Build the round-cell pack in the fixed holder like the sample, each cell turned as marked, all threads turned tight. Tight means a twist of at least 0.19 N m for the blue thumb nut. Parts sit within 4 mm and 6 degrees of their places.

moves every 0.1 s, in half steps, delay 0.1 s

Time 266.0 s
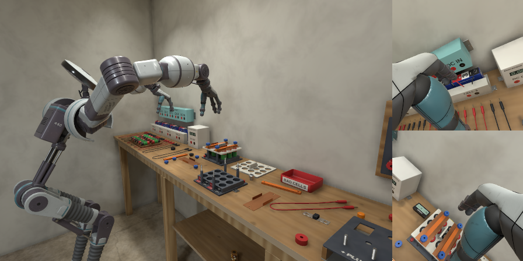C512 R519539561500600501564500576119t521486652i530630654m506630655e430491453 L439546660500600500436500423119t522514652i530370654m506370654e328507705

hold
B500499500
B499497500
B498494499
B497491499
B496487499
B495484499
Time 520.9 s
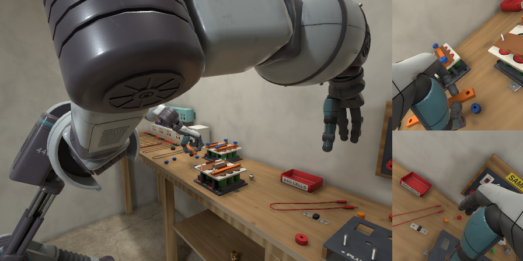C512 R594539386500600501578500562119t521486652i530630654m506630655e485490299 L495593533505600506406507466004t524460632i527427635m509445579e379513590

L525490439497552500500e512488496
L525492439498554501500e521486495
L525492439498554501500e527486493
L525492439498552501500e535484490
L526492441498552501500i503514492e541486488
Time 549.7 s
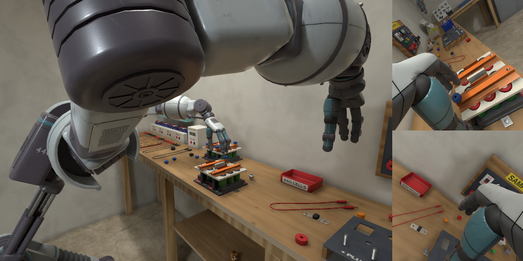C512 R594539386500600501578500562119t521486652i530630654m506630655e485490299 L521584519509599489443514581077t522491654i534393655m509394655e401535589

L417524576504500505500t500491500i500510500m500511500e405512525
L416528574504500505500t500491500i500510500m500511500e410510519
L415528577506500505500t500491500i500511500m500511500
L415528577t500491500i500506500m500505500
L417530576504500505500t500492500i500506500m500504500e409514507
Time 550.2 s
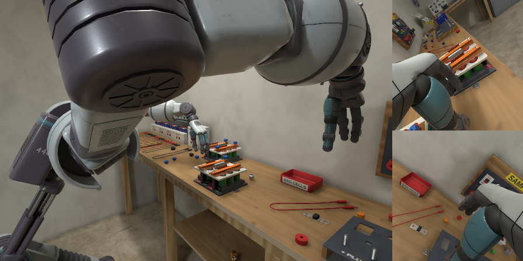C512 R594539386500600501578499562119t521486652i530630654m506630655e485490298 L498590540506600493442509581047t522477654i534408655m509410655e375539595

L417530576505500506500t500497500i500504500e411506503
L417530576505500506500t500501500i500502500e416506500
L417532576504500505500t500495499i500504499m500503499e413510497
L418530575505500504500t500498500i500501500m501500500e421508494
L422530572506500505500e424508491
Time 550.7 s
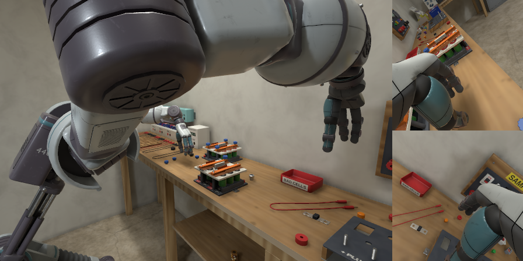C512 R594539386500600501578499562119t521486652i530630654m506630655e485490299 L475599560503600497442504581038t522471653i534413655m509413654e352542594

L427526566i500499500m500499500e433506490
L446520552504500505500
L465516533
L485506516
hold
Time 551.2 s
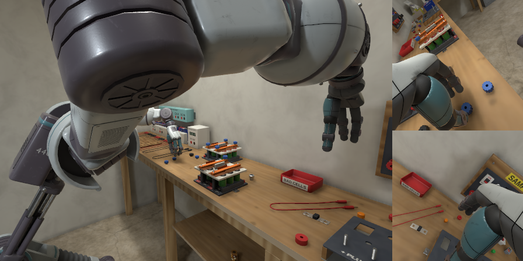C512 R594539386500600501578499562119t521486652i530630654m506630655e485490299 L462603572501600500442501581039t522472654i534413655m509412654e340543592

hold
hold
L502506499
L500512497
L499520498501498502500
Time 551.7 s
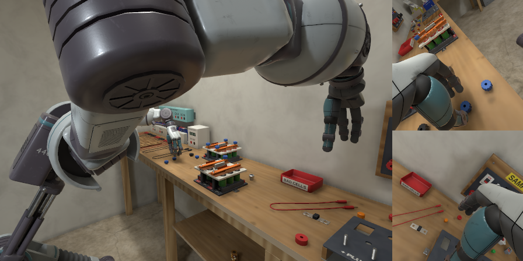C512 R594539386500600501578500562119t521486652i530630654m506630655e485490299 L462605572500600500442500581039t522472654i534412655m509412654e340543592

L499526498
L499530498
L499528498
L500520500
L500510500t500497499i500502500m500501500
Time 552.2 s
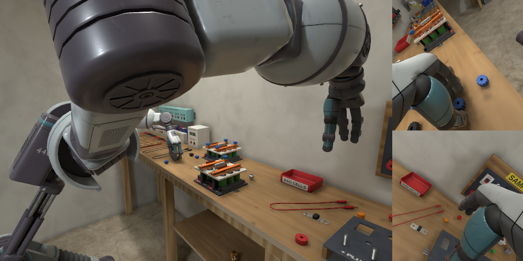C512 R594539386500600501578500562119t521486652i530630654m506630655e485490299 L462611572499600500441499581039t522472654i534412655m509412654e341546592

L500504500t500493499i500505500m500505500
L500502500t500490500i500508500m500508500
L500502500t500489500i500510500m500510500
Lt500501500i500501500m500501500
Lt500496499i500504499m500503499
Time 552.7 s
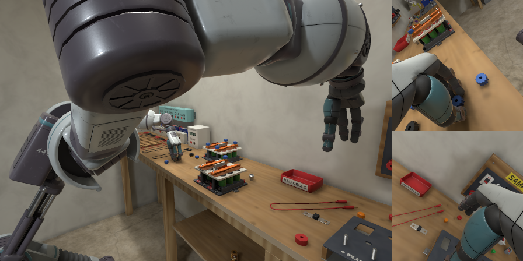C512 R594539386500600501578500562119t521486652i530630654m506630655e485490299 L462612572500600500441499581020t522462653i534422655m509421654e341546592

Lt501491497i499506498m500505498
Lt501486496i499508498m500508498
Lt501488497
hold
hold
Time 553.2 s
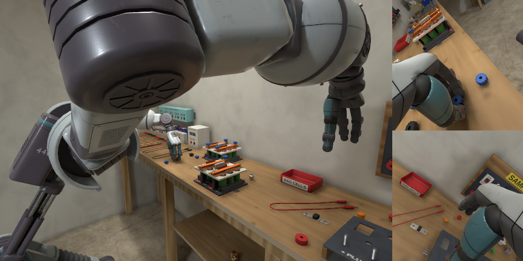C512 R594539386500600501578500562119t521486652i530630654m506630655e485490299 L462612572500600500441499581016t522460652i534423654m509423654e341546592

hold
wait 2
L502490493500502500500
L509482481500504500500e510486503
L522470456500508500500
L534464431500512500500
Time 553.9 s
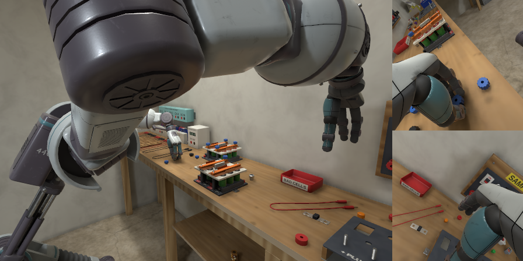C512 R594539386500600501578500562119t521486652i530630654m506630655e485490299 L463610569500600500443500582016t522460652i534423654m509423654e342545593

L545460410500516500500
L550460396500518500500e579484509
L554458391500520500500e592480507
L554458388500520500500e595482505
L554462388498520501500e600486501
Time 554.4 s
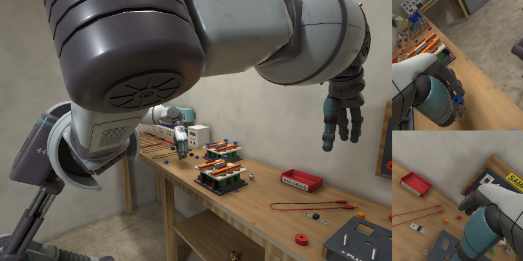C512 R594539386500600501578500562119t521486652i530630654m506630655e485490299 L478597540500600501459499591016t522460652i534423654m509423654e365540595

L553462389497520500500e601480496
L554462391499518498500e608476488
L553466389500518500500e611478483
L554466388499520498500e612482477
L556466390499520498500e616486469
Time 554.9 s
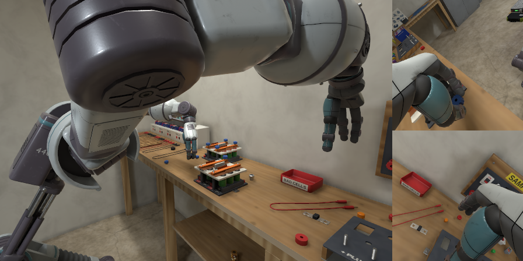C512 R594539386500600501578500562119t521486652i530630654m506630655e485490299 L491589513499600501474499597016t522460652i534423654m509423654e388535593

L551476393497518500500e608488465
L548484403498516501500e603490462
L536490427499514498500e575492467
L522500452499508498500
L512496479499504498500
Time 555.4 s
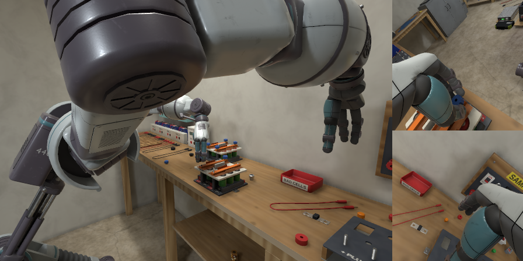C512 R595538386500600501578499562119t521486652i530630654m506630655e485489298 L504583487500600501489499599016t522460652i534423654m509423654e418531582

hold
L501500502499500498500
hold
hold
L498502501t500490497
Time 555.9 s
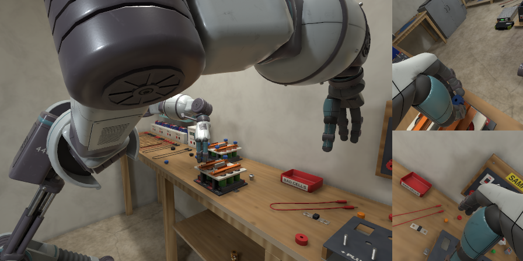C512 R594539386500600501578500562119t521486652i530630654m506630655e485489298 L504584487500600500490500599016t522460652i534423654m509423654e419532582

L500506503499500498500
L501512504498500497500
L501516504496500498500
L500516503
L498516501
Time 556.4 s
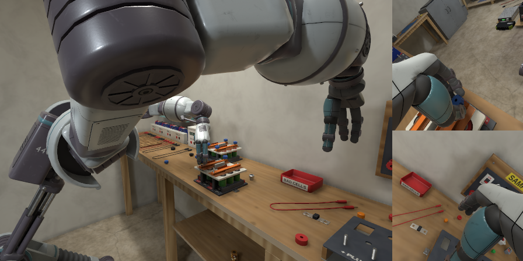C512 R594539386500600501578500562119t521486652i530630654m506630655e485489298 L504587487501600498490502599016t522460652i534423654m509423654e418535583

L500512500
L500508500
hold
hold
L502500499500516500500
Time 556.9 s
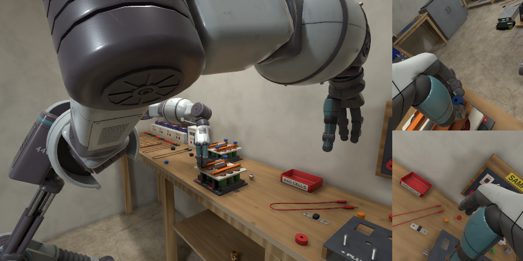C512 R594539386500600501578500562119t521486652i530630654m506630655e485489298 L504589487501600498490502599016t522460652i534423654m509423654e418536583

L502500499500536500500e529508486
L503500500500556500500
L502500499500572500500e569514462
L503500498501580502500
L503500498503582500500e577504449
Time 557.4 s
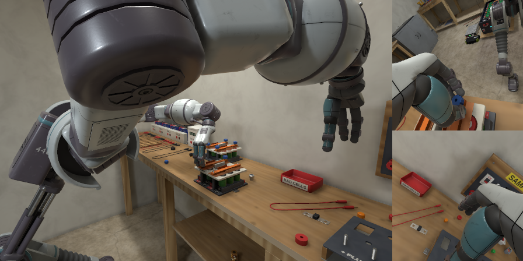C512 R594539386500600501578500562119t521486652i530630654m506630655e485489298 L504589487501600497535502594016t522460652i534423654m509423654e427540578

L502500496503580500500
L500502497503580500500e568496448
L500502497503582500500e564488448
L502500496503582500500e559446445
L502500496503580500500e549400445
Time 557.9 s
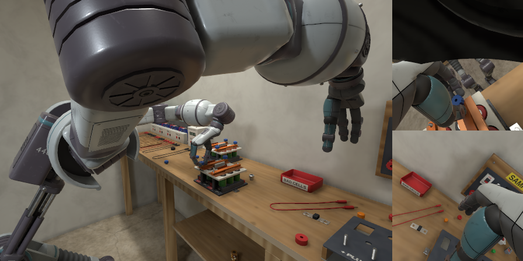C512 R594539386500600501578500562119t521486652i530630654m506630655e485489299 L505589487499600497593502537016t522460652i534423654m509423654e448537562

Re500500500 L499502496503580500500e542374439
L499502496503580500500e534384438
L500500497504578499500e527410443
L499502498504564499500e517450463
L499502498502548499500
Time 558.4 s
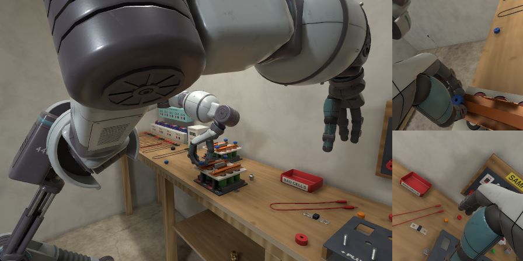C512 R594539386500600501578500562119t521486652i530630654m506630655e485489298 L505589486498600500595501469016t523460652i534423654m509424654e455512549

L499502498500526500500e505488489
Lt499493498i499505499m500504498
L497498500504502502500t500497500i500501500m500501500
L494496502506498505500t500501500i500499500m500499500
L491494502504480509500
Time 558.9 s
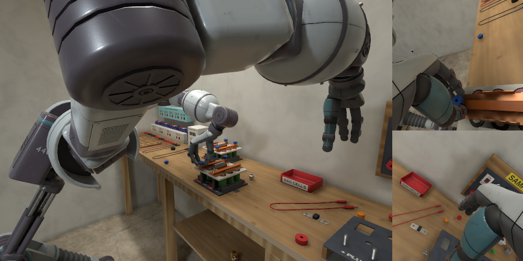C512 R594539386500600501578500562119t521486652i530630654m506630655e485489298 L504589486497600501591503458018t523462653i534423654m509424654e456510547

L491494502504458512500t500499499i500498500m500498500
L491496502503432515500t499498499i500498500m500498500e494510512
L492496499501412514500t500498499i500496500m500497500e478512531
L490494497498402511500t501500499i500493500m500492500e461508548
L490496497498400507500t501503499i500490500m500489500e444514566
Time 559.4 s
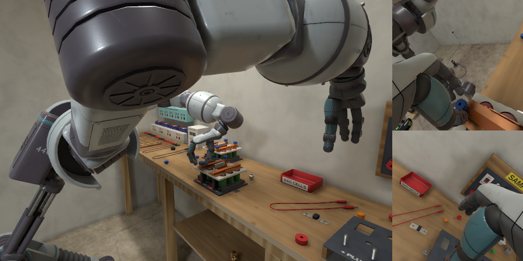C512 R594539386500600501578500562119t521486652i530630654m506630655e485489298 L502588486486599498598514512031t520471654i534420654m509420654e455512549

L492496493497400502500t502506499i500489501m500488501e428540585
Re500498500 L493496490497400500500t503508499i500488500m500488500e415564594
Re500498500 L497496490497400500500t504511499i500488500m500488500e407574593
L503496488496400501500t505512499i500488500m500488500
L509496489497400500500t504514499i500489500m500489500
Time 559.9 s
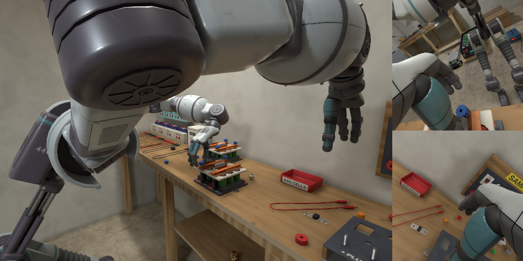C512 R594539387500600501578499562119t521486652i530630654m506630655e485489298 L502587482492599487550515585064t521486652i534402654m509402654e437523570

Re500500500 L513496488497402500500t500511500i500489500m500489500e406474551
L513496491496420498500t498508501i500489500m500489500e423460534
L511496492495442496500t498507501i500489500m500489500
L506498495496468498500t499508501i500489500m500489500
Lt500508501i500490500m500490501
